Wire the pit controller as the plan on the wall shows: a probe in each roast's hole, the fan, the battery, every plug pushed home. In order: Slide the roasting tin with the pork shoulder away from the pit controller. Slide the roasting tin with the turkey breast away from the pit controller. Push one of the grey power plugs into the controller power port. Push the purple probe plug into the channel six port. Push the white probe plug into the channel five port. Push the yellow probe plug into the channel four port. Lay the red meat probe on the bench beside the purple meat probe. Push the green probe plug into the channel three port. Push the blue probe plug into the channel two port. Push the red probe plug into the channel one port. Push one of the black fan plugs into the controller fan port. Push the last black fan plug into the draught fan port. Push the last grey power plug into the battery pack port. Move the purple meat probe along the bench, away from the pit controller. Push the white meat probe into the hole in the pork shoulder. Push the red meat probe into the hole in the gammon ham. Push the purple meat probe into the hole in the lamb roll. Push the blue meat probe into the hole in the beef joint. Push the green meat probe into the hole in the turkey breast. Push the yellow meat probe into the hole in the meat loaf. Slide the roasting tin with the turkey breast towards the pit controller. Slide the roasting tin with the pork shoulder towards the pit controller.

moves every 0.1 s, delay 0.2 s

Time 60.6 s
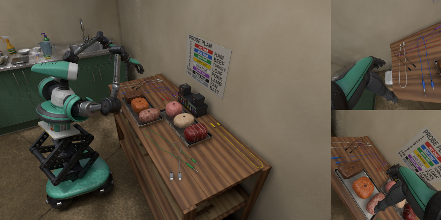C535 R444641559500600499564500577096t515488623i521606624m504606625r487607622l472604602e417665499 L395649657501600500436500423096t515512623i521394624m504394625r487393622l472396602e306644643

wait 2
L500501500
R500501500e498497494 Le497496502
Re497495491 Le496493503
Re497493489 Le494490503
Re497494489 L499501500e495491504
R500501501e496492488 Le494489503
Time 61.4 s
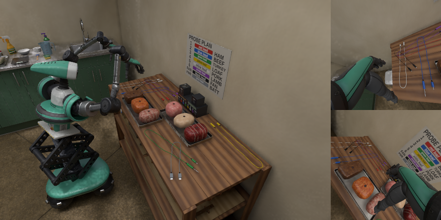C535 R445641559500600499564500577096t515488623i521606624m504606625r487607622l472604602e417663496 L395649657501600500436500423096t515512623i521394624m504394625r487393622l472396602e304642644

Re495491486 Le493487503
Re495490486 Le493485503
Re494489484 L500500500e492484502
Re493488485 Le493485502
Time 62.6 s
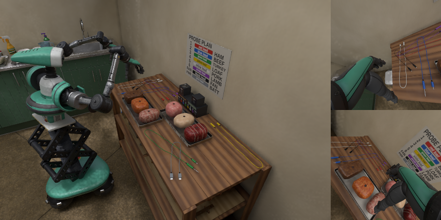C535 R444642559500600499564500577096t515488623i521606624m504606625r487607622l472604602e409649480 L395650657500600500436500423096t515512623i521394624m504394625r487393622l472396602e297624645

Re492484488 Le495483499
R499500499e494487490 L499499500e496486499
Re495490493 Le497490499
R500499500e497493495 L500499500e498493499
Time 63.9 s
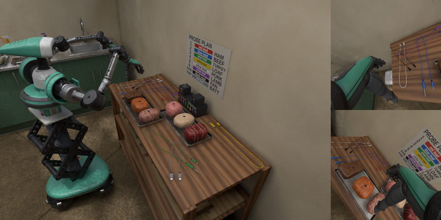C535 R444642559500600499564500577096t515488623i521606624m504606625r487607622l472604602e405641474 L395649657500600500436500423096t515512623i521394624m504394625r487393622l472396602e295615644

Ri495500500m502444459r502439468l506444494
Rm502461454r503450451l507439465
Ri498500500m501485468r502476453l504463454
Rr501496474l501491465
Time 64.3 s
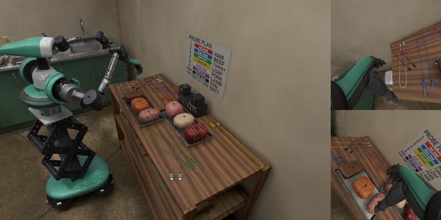C535 R444641559500600499564500577075t515488623i517605624m505550597r488552603l476561605e405641474 L395649657500600500436500423096t515512623i521394624m504394625r487393622l472396602e295615644

Rm500500496r500500491l500500488
Rl501500498
Rr500500499l501500498 Lm500503500
Li498500500m500520498r500513502l500503502
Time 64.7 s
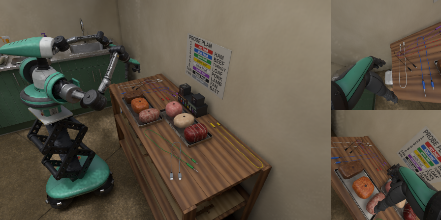C535 R444641559500600499564500577072t515488623i515605624m506544575r490540567l478538563e405641474 L395649657500600500436500423096t515512623i521394624m504394625r487393622l472396602e295615644

Li496500500m500547483r500546492l502524507
Li495500500m502555459r502561468l506556494
Rl500501499 Lm502539454r503549450l507561465
Li498500500m502515468r502521455l504538454
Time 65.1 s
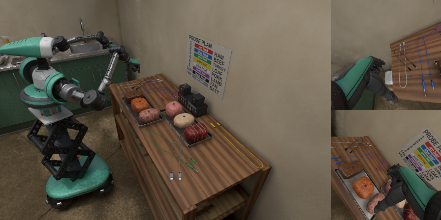C535 R444641559500600499564500577072t515488623i515606624m506544574r490540566l479538560e405641474 L395649657500600500436500423079t515512623i517394624m504441607r487439612l474424609e295615644

Lr501504476l501509465
Lm500501496l500500488
Rt500501500i500499500 Lt500499500i500501500r500500497l501499495
R500502503t500506502i500494502 L497500501500499499500t500494501i500507501m500500499
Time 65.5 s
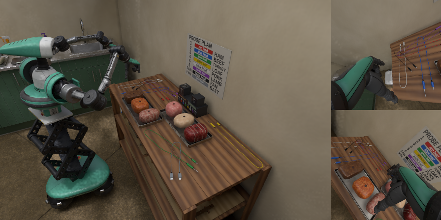C535 R444641559500600499564500577072t515488623i515606624m506544574r490540566l479539560e405641474 L395649657500600500436500423072t515512623i515395624m506456575r490460568l478462562e295615644

R500506508501501501500t500512501i500489501 L494501503499499498500t500489501i500511501
R500511515501503502500t500514500i500485498 L489503505498498497500t500486500i500514498
R500515520502504503500t500511498i500488496 L486504507497497496500t500487495i500514491
R501518524502504503500t500509493i500490489 L482505509497497495500t500488489i500514484
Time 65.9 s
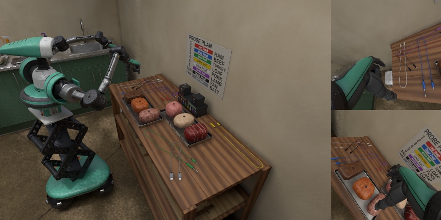C535 R445644562499600500566501576054t515499625i516593625m506544574r490540566l479539560e406640475 L393650658503600499437501422054t515501624i516407625m506457574r490460566l479461560e292616646

R501520525502504503500t500511486i500489484 L480506510496497495500t500488484i500511486
R501520526502504503500t501510485i501489487 L478507510496496494500t501490487i501510492
R501521527503504503500t501510489i501490494 L478507510496496494500t501488492i501510497e471504511
R501521527503505503500t501512495i501490499 L477507510496496494500t501490497i501506499
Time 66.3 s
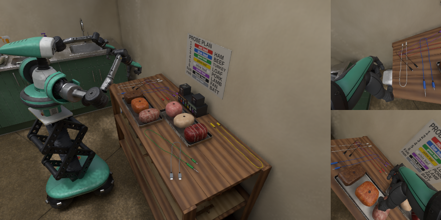C535 R445652572494600503570502572032t516513612i516577609m506544574r490540566l479539560e408638478 L386652661511599494441502419030t516485609i516424608m506456574r490460566l479461560e281618652

R501520526503505503500i501495500 L477506510495496494500t501490499i501505500
R501521526502505504500t501509499i501495500 L477508510495496494500t500497500i500501500
R502521527503504504500t500499499i501496499m500500499 L478507511496496494500t500498498i501508497m500500498r500499498l500499498
R502521527503505503500t499494500i500499500m500499500 L478507511496496494500t499504500i500503500m500500501r500499500l500500499
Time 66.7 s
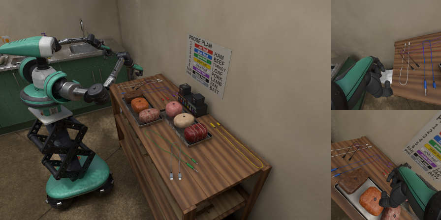C535 R445660583489599507574504567016t517525607i517569608m506544574r490540566l479539560e411636484 L377655665520597489446502416015t517474606i517431608m506456574r490460566l479461560e269621656

R501521526503505503500t500498500i500499500 L478507511496496494500t500499501m500500501
R501520526503505503500t501503500 L478507510496496494500t500496500i500503500m500500501r500500501
R501520526503504503500t501504500i500499500 L477508510496496494500t501500500i500500501l500500501
R501521526502504503500t500504500m500501500 L477507510495496494500t501499500i500501500
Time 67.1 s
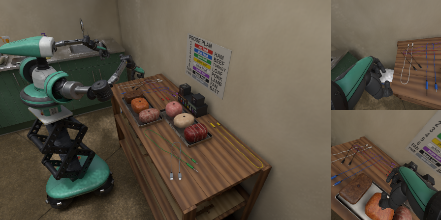C535 R446669594485598511578505562016t517524607i518566608m506543574r490540566l479539560e413634491 L368658670529595485451502413013t517474607i518435607m506457574r490459566l478461559e257626658

R501521527502505503500t500509497i501490496m500501498r500500499l500500499 L477507510495496494500t501499500i500498500
R501521527503505503500t500502500i500499500m500501500r500500501l501500500 L478508510496496494500t500498500i500499500e471507496
R501521526503505503500i500502501r500500501 L478508511496496494500e472507495
R501521526503504503500i499505502m500500501r500500501 L478507510496496494500e473511495
